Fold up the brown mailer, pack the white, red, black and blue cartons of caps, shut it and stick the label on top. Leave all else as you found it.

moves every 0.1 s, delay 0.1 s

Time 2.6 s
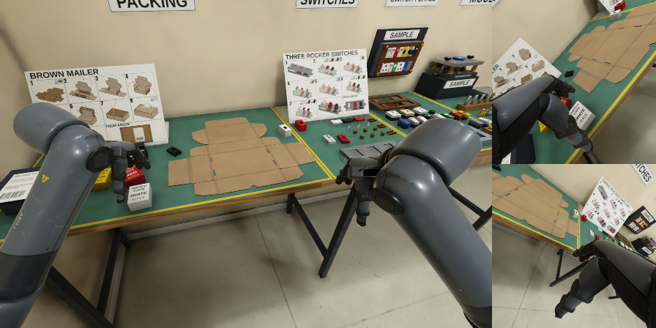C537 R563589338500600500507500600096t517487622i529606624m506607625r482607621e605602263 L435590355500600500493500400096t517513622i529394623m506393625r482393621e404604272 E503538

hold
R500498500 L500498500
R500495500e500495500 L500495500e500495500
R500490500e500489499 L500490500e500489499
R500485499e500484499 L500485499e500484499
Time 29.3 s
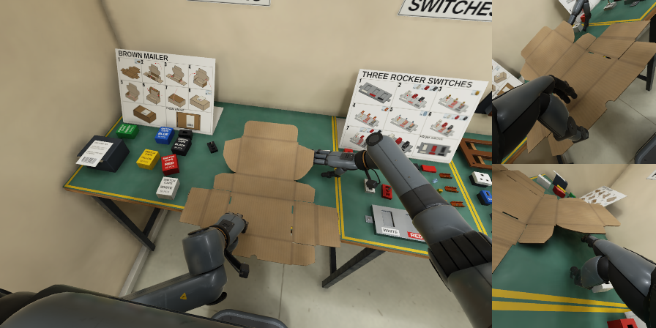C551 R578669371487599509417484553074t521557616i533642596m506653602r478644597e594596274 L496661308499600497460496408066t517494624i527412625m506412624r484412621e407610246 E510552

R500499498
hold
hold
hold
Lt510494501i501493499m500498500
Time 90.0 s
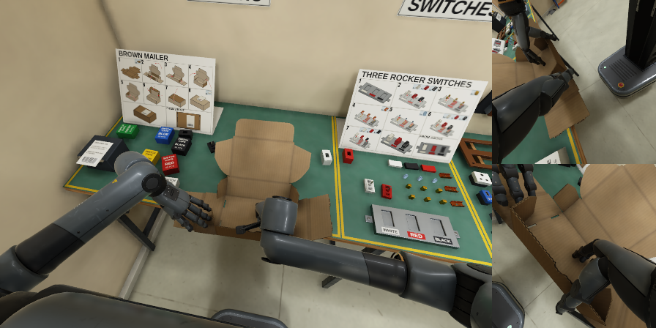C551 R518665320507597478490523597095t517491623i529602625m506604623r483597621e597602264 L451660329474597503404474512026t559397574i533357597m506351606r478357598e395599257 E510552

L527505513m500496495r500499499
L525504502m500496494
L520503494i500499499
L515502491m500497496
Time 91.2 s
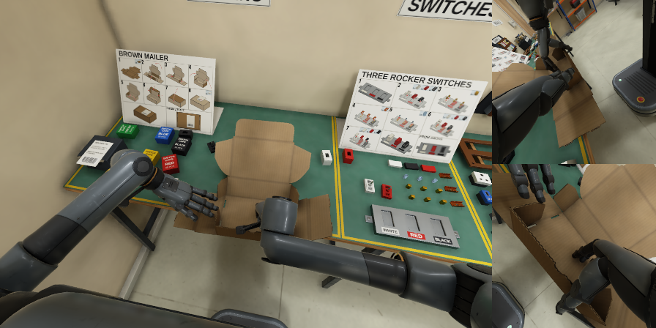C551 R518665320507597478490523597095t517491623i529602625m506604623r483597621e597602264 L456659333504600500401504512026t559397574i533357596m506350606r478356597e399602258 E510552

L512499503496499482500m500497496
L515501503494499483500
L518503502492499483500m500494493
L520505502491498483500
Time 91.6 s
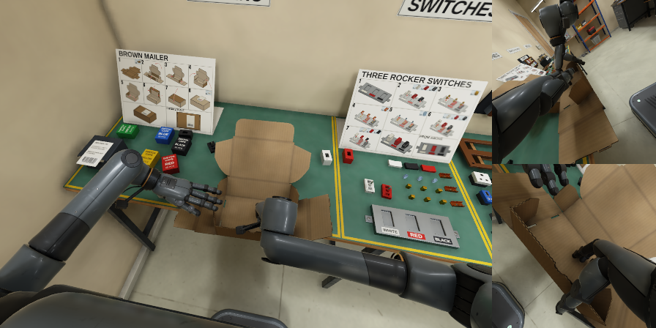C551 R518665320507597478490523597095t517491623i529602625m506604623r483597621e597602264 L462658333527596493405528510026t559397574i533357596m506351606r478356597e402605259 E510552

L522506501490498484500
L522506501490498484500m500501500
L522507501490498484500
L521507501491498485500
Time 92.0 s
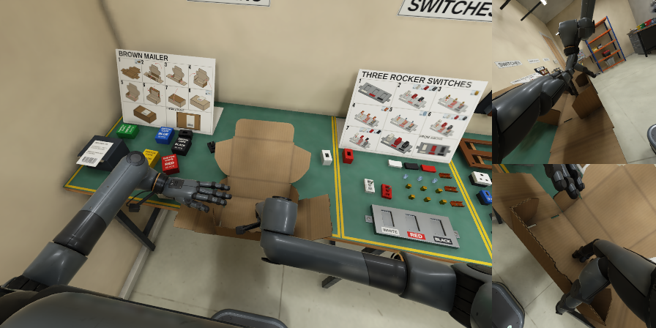C551 R518665320507597478490523597095t517491623i529602625m506604623r483597621e597602264 L472660333550584481414551501026t559397574i533357596m506352607r478356597e409610262 E510552

L513504501494499491500m500494493
L504502501
hold
L500501501500500500500m500501500
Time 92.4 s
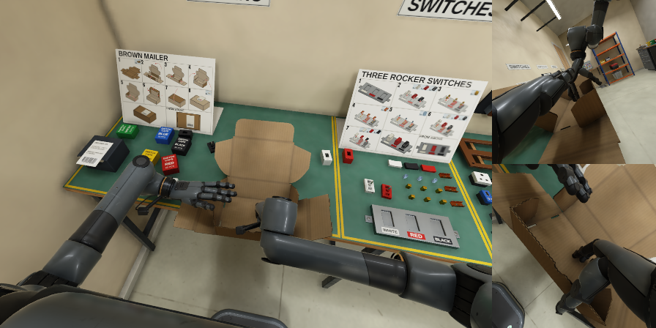C551 R518665320507597478490523597095t517491623i529602625m506604623r483597621e597602264 L477661332559577476421561496027t559397574i533357596m506350605r478356597e415613265 E510552

L501502504m500501500
L508508519
L515514533m500495493
L515517534
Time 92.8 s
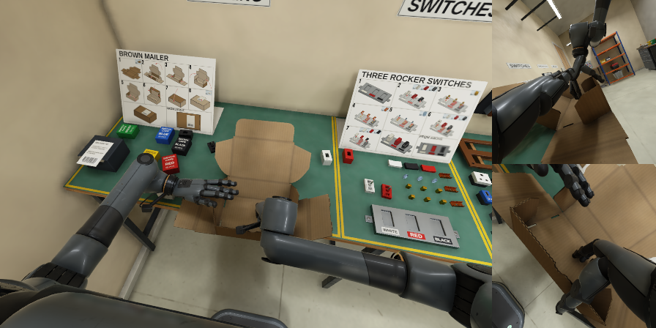C551 R518665320508597478490523597096t517491623i529602625m506605623r483597621e597602264 L480663338560576476421561496025t559397574i533357596m506353609r478356597e417613269 E510552

L511518525500499500500
L506515510
L502510499
L499506491
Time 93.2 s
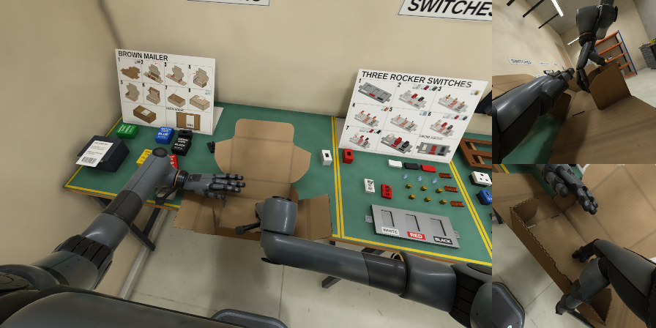C551 R518665320507597478490523597095t517491623i529602625m506604623r483597621e597602264 L484669345560576476421561496027t559397574i533357596m506350605r478356597e425612281 E510552

L499505487m500497495
L499505485m500497495
L499505485m500497495
L499505486500500500500m500497494
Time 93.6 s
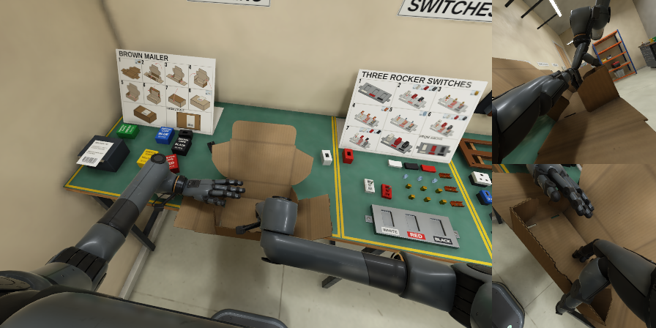C551 R518665320507597478490523597096t517491623i529602625m506604623r483597621e597602264 L483670340560576477421561496027t559397574i533357596m506349604r478355596e423613276 E510552

L499506487501500500500m500500499
L500507488503500500500
L501508490505500500500m500501500r500501502
L501506495m500496495
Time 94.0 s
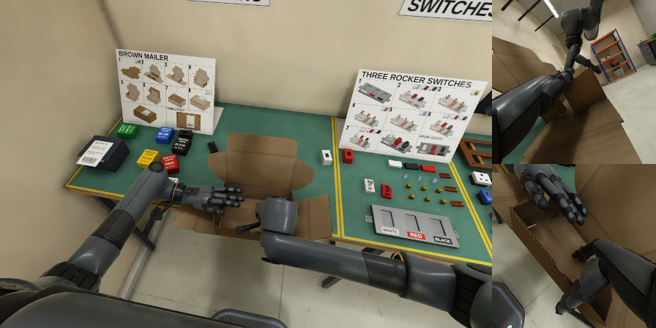C551 R518665320507597478490523597096t517491623i529602625m506604623r483597621e597602264 L483672334561577480421562499026t558397574i533357596m506352607r478355596e422615269 E510552

hold
L500505498500501500500
Lt502501501r500501501
Lt503502501
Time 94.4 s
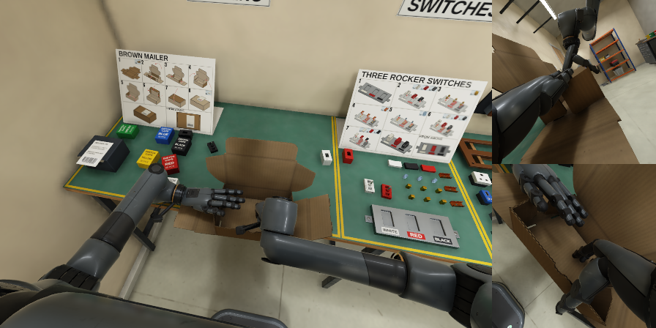C551 R518665320507597478490523597096t517491623i529602625m506604623r483597621e597602264 L483672334561577481422562501025t556396574i533357596m506351606r478355597e421615268 E510552

Lr500501501
Li500501501r500500499
Lm500501500
R502509496 Lt503501500i500500501m500497496r500499498
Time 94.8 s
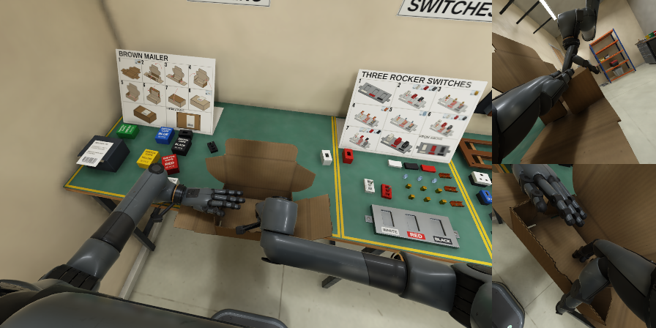C551 R518665320507597478490523597095t517491623i529602625m506604623r483597621e597602264 L484671334561577481422562501026t556396574i533358596m506351606r478357599e422615268 E510552

R502499496t500500501i500502499m500498501r500502500 Li500499500m500496495r500499497
R502486497495499501500t500498500i500503499m500500502r499506500 Lr500499497
R502468501497498502500t500496499i500504499m500502501 Lt504502500r500499496
R502455503499498502500m500504500r499506500 Lr500498495
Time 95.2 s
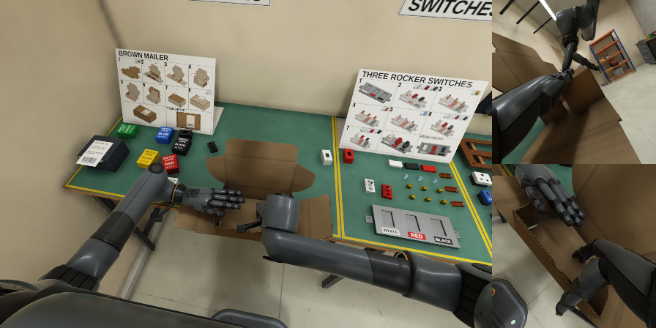C551 R519660319507597475489525596096t517490623i529603625m506604624r483601621e598601263 L484671334561577481422562501026t557396574i533357596m506351606r478357600e421615268 E510552

R507454502501497502500r500505500e516483504 Lr500498495
R515457501502495503500m500501500e522479499 Lr500497495
R526463498502494502500 Lt502501500r500499498
R535468496503493502500 Lr500501501
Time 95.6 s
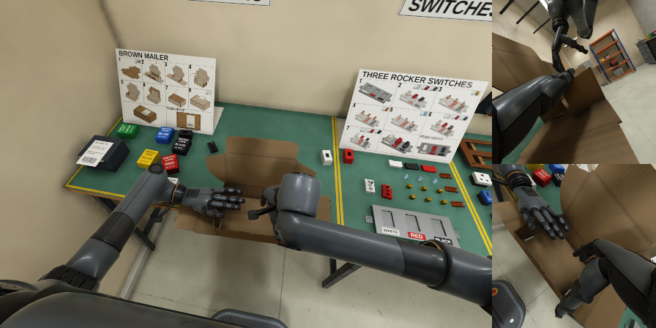C551 R523641319504597478482523596096t517487622i529606623m506607624r482607621e606594264 L484672334561577481422562501027t559397574i533357597m506350606r478354592e422615267 E510552

R542472494503492501500
R542475493503493501500 Lt502501500r500501503
R527484496502495500500 Lr500501503
R509495499 Lt501500500r500502503
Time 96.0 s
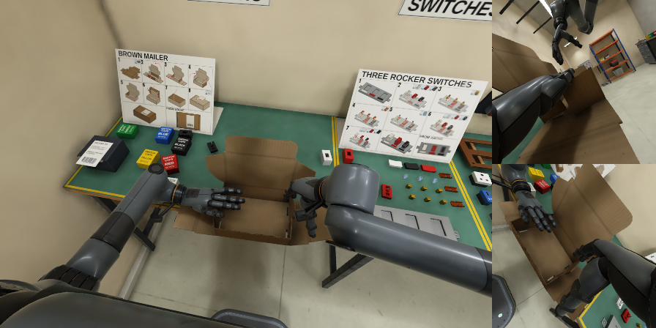C551 R540629316505598483472517594096t517487622i529606623m506607624r482607621e620582253 L483672334561577481422562501027t559397574i533357597m506350606r478354593e421615268 E510552

Lr500502503
Lt500499500m500501500r500502503
R500501501 Lt501500500m500497496
Lm500496495r500500501
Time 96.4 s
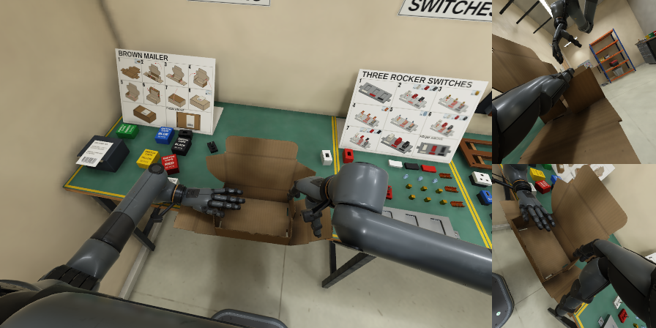C552 R541629316506598483471518594096t517487622i529606623m506607624r482607621e622579250 L484672333561577481422562501026t559397573i533357597m506352608r478355595e422615267 E510552

R501501500 Lr500501501
R501501500 Lt501501501r500502503
Lt503502501
Lr500502503
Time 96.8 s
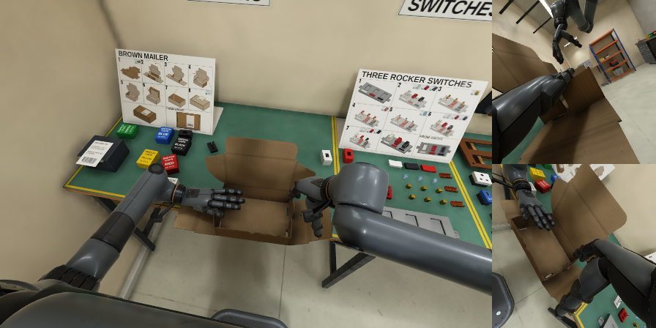C551 R541629316506598483471518594096t517487622i529606623m506607624r482607621e622579250 L484672334561577481422562501027t559397574i533357597m506350606r478355597e421615268 E510552

Lt502501500
Lt501501500
R506500502501497501500t500504501i499491501m500495500r500495500 Lr500501501
R517499505503491502500t500510502i499485501m500489500r501489500 Lt501501500r500501500
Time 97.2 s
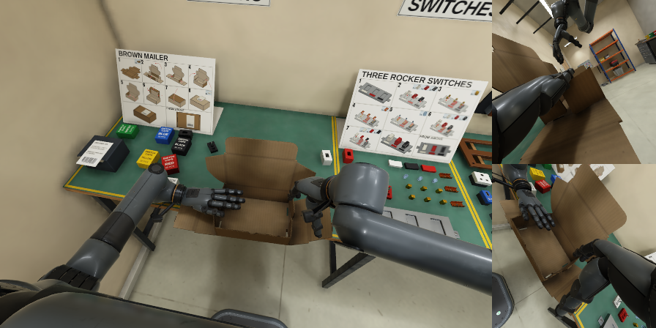C551 R541629316505598484470517594096t517487622i529606624m506607624r482607621e622579250 L484671334561577481422562501027t558397574i533357597m506350606r478356598e421615268 E510552

R526499507505486503500t500511501i499486500m500488500r501488500 L500505498501500501500t504501500
R529499507506484503500t500513500i499488500m500488500r501488500 L500505499t505502500r500501501
R528500506505483504500t500512500i499487500m500488500r501488500 L500504499501499500500t503501501r500502502
R526501504505484504500t500512500i499493500m500488500r501488500 L500504500502499500500t501500501
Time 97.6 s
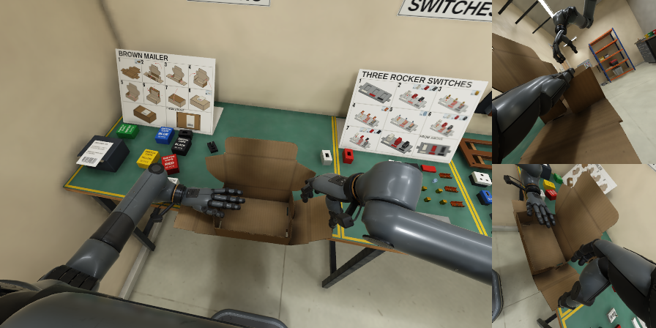C551 R552629319504600492451509586071t517502623i527587624m506592624r483592621e628569242 L483672334561577482421562501027t559397574i533357597m506350606r478356597e421615268 E510552

R524502501505484505500t500507500i499495500m500488500r501489500 Lm500501500
R522503499504484505500t500505500i500496500m500495500r500495500 L500504499501500500500m500497496r500501502
R521504498504484505500t500504500m500496500r500496500 L500503499m500496495
R521504497504484505500t500504500i500498500 Li500503503r500500501
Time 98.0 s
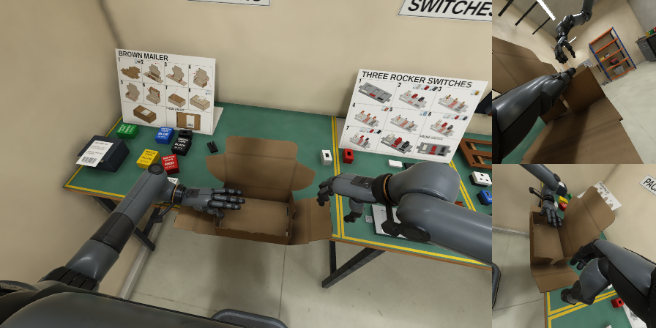C551 R563630318498600500428499570051t517512624i526578624m506580625r484580621e631553234 L484672334561577484422562502027t560398574i533357597m506351607r478358599e421615267 E510552

R521504497504484505500t500501500m500499500 Lt499499500r500499499
R521504497504484505500t500506500i500496500m500498500 Li500499499
R520505498504484506500t500501500i500499500m500499500 Lr500499499
R518508498504484506500t500506500i500497500m500498500e500504502 Lr500499499e500500498
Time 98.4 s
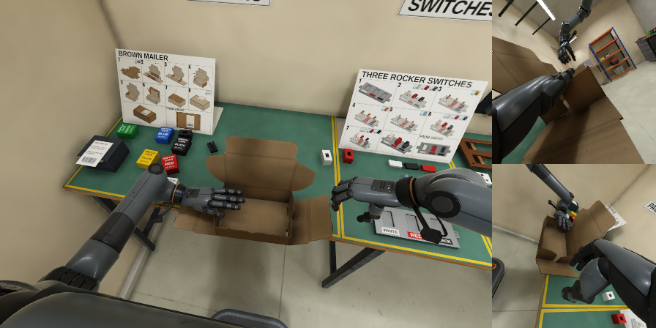C551 R571631317491600504416490553045t517516624i526576625m506578625r485578621e631548232 L484672334561577484422562502026t558397574i533358598m506350606r478356598e421615267 E510552

R514513499504484507500t500499500i500502500m500501500 Lt500501500
R509522501504484508500t500499500m500501500 Lr500500499
R504532503503484509500m500501500 Lr500500499
R501538505503485509500 Lt503501500r500501500
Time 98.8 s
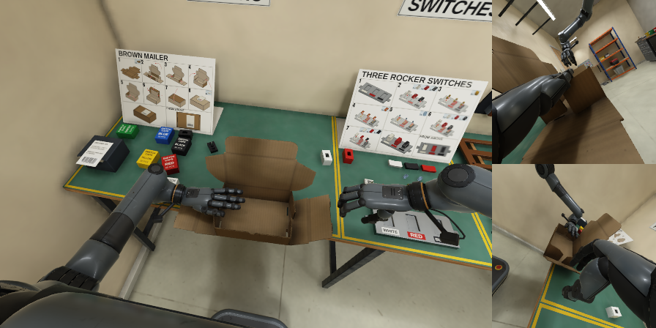C551 R576641318477597507407476528045t517516624i526577625m506578625r485578621e631559235 L484672334561577484422562502027t557397574i533357596m506350606r478355596e421615267 E510552

R500533505502488507500 Lt505502500r500501501
R500518502501494503500
Lt503501501
Lt503501501r500501502
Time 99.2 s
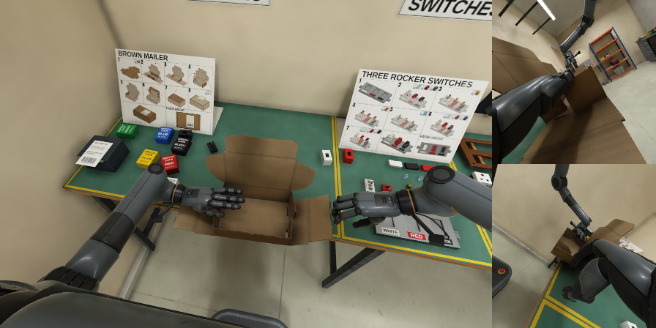C552 R576649318470595506407469517046t517516624i526578625m506578625r485578621e628569239 L483671334561577484422562502028t559398573i533357596m506350606r478355596e421615267 E510552

R499499500500500500500 Lt501500501m500501500
R500500501 Lt496499500m500497496
Lt497499500m500496495
Lt497499500
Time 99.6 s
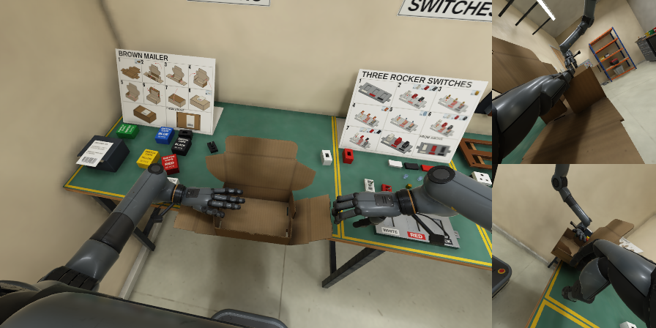C551 R576649319470595506407469517046t517516624i526578625m506578625r485578621e628569239 L484671334561577484422562502026t558397574i533357596m506352607r478356597e421615267 E510552

Lt498499500
R498503500
R494511502500500501500 Lt500500501
R487514503500500502500e496510506 Lt501501501
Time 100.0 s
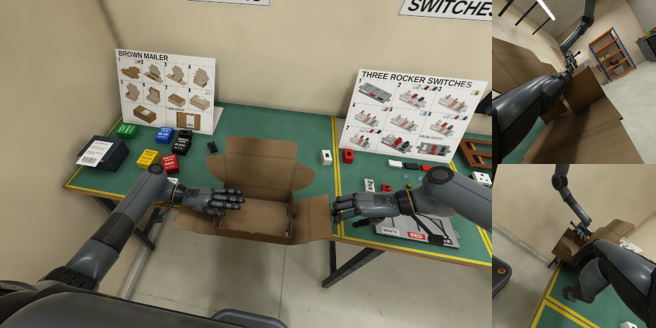C551 R576650319469595506407469517046t517516624i526578625m506578625r485578621e628570239 L484672334561577484422562502026t555396574i533357596m506350606r478356597e421615267 E510552

R479508504500499503500e496509508 Lt502501501
R472502504e496508507
R467499504500500502500e496507507
R466498504501500502500m500504501e496506507 Lt501500499
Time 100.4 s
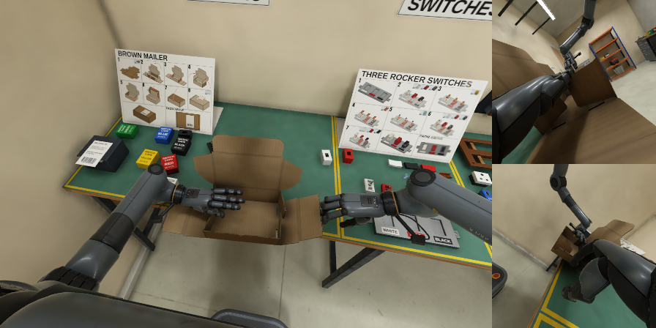C551 R566653320466594506408465517044t517516624i526578625m506575624r485578621e626574242 L483672334561578484422562502027t557397575i533357597m506350606r478356597e421615267 E510552

R468498503501500503500e496507508 Lt501500499
R471497504500500503500m500504501 Lt500500499
R474496504500500505500
R476497503501500505500
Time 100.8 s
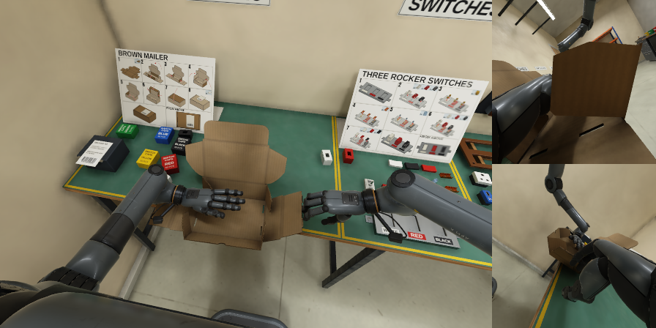C552 R554651322461592507410460517046t517516624i526578625m506579625r485578621e625576245 L484672334561578484422562502027t558397574i533357597m506350606r478356598e421615266 E510552

R478499502501500504500 Lm500501500r500500499
R478500503501500503500 Lm500497496
R478502503 Lm500496495
R479504503 Lr500499500
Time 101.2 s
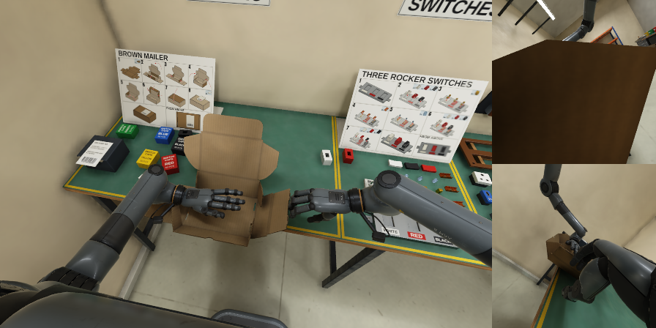C551 R544650324455589509412455516046t517516624i526578625m506579625r485578621e622581247 L483672334561578484422562502026t558397574i533357597m506352607r478357597e421615267 E510552

R482506503499500497500m500501500
R485507503499500494500m500501500
R489508502498499490500m500500501e499489518
R492509501497499486500m500500501
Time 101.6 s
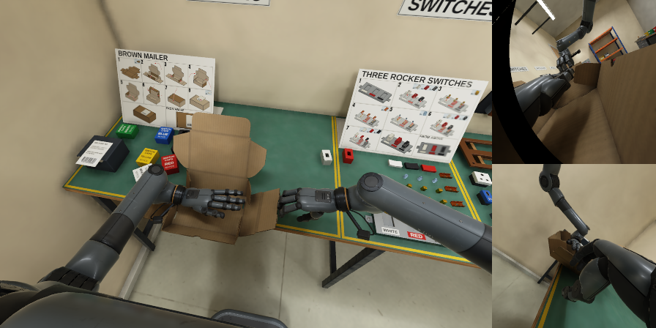C551 R537652325460591508410459517046t517516624i526578625m506579624r485578621e620582251 L483672334561578484422562502027t558397574i533357597m506350606r478355597e421615267 E510552

R495508501497500483500
R495509500497500483500m500501500
R496511500497500483500
R497512500497500484500m500503500
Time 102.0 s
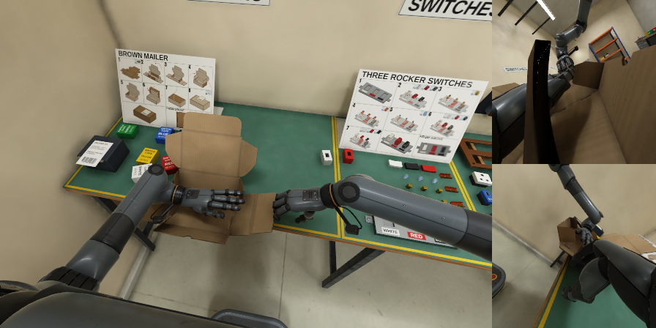C551 R536657325482598503403482518045t517516624i526578625m506576625r485578621e620576260 L483672334561578484422562502027t558397574i533357597m506350606r478356597e421615267 E510552

R499513501498500486500
R501513501499500489500m500504500
R503513500499500492500m500504500
R503510499499500495500
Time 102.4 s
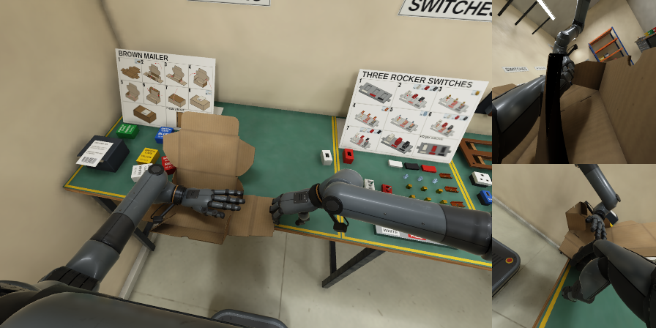C552 R537662325501600500402501518045t517516624i526578625m506578625r485578621e617575266 L484672334561578484422562502027t558397574i533357597m506350606r478356597e422615267 E510552

hold
Lm500501500
R501500500 Lm500497496
Rm500499500 Lm500496495
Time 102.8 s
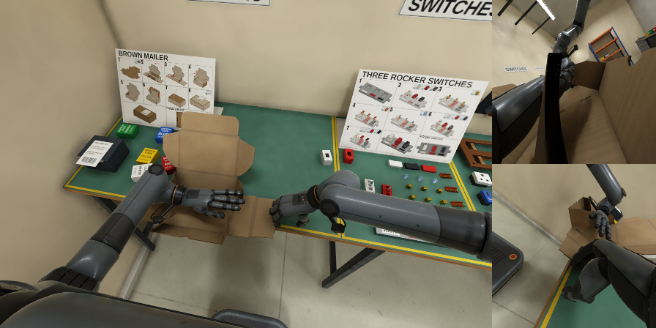C552 R537664325504600499402504518046t517516624i526578625m506580624r485578621e616576267 L483672334561578484422562502026t558397574i533357597m506352608r478356597e421615267 E510552

R505500500 L495497501
R513499498m500498500 L486491502
R522497496501500501500m500499500 L478486504
R528496496501501503500e513486487 L475484504500500501500
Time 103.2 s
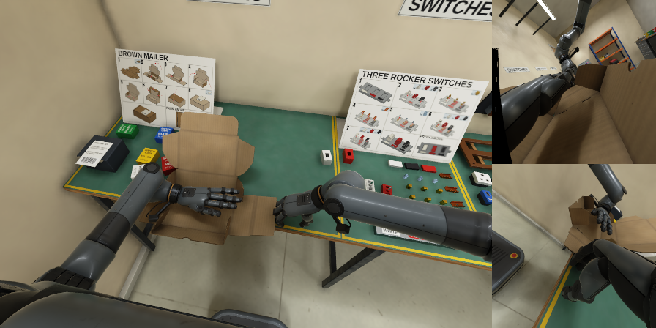C552 R541664324503600499402504518046t517516624i526578625m506578624r485578621e617575265 L480670334561578484422562502027t558397574i533357597m506351606r478356597e420615266 E510552

R534495496501502505500 L477481504499498503500
R539494497501503507500 L479478504498496506500
R534494497501503507500 L481475503497495509500
R518497499 L483472503495493511500
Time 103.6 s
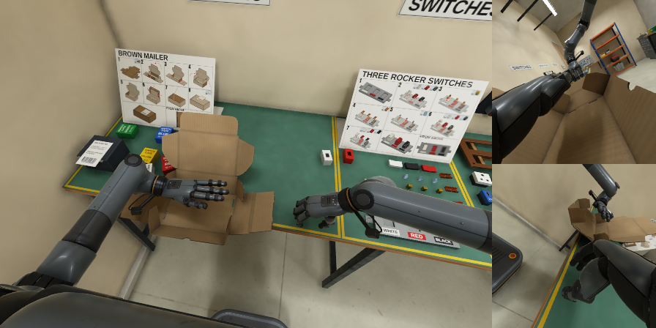C552 R556661323495600501402495521046t517516624i526578625m506578624r485578621e623569257 L470661336556581485418557498027t558397574i533357597m506350606r478356597e413612264 E510552

L484473501494491513500
L484478500494491514500
L484485497495491514500
L485492494495491514500m500501500
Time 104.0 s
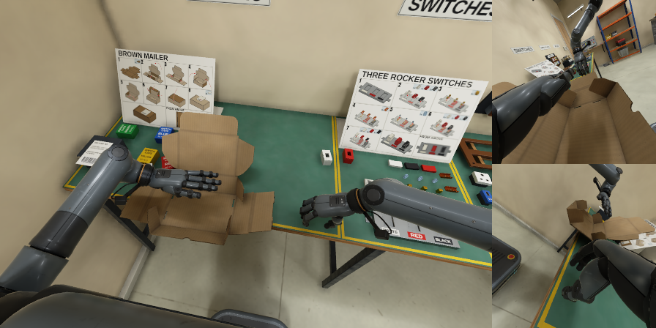C552 R558661323493600502403493522046t517516624i526578625m506578624r485578621e625568254 L462651337541590484409538483027t558397574i533357597m506350606r478356597e405607258 E510552

L485497491494491514500m500497496
L485499490494491514500m500496495
L485500490495491514500
L485501490495491514500
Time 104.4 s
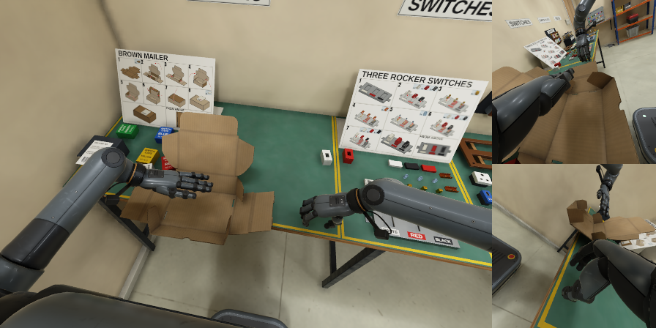C551 R558661323493600502403493522046t517516624i526578625m506578624r485578621e625568255 L455650333523595481407516468027t558397574i533357597m506351606r478356597e398602253 E510552

L484501490495491514500
L484500490494492514500
L485500490494492514500
L485501490494491514500
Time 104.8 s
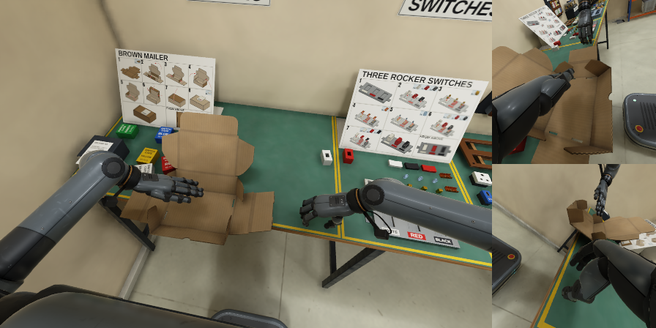C551 R558661323493600502403493522046t517516624i526578625m506578624r485578621e625568255 L447650328506597475411494455027t558397574i533357597m506350606r478356597e393597249 E510552

L487501492496493512500
L493500496498496506500
Lm500501500
hold
